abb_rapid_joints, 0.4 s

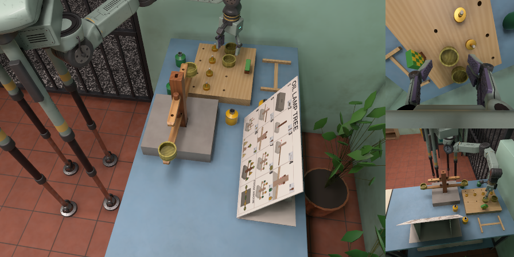R joints -44 98 88 75 82 95 108, 828 63 135, -1 0 -100, -65 76 1, 76. Torso joints 617. Base. Camera 518 -952 1033, 8 57 -82, 98 -18 -4
MoveAbsJ [-43.9,98.5,87.8,75.1,82.1,94.8,107.6], vmax, fine, tool0;
g_MoveTo 76.4;
Set_torso [617.2];
Set_base [0.0,0.0,0.0];

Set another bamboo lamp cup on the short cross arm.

MoveAbsJ [-43.6,96.8,89.3,74.5,84.0,92.7,108.3], vmax, fine, tool0;
Set_base [0.1,-0.1,0.0];
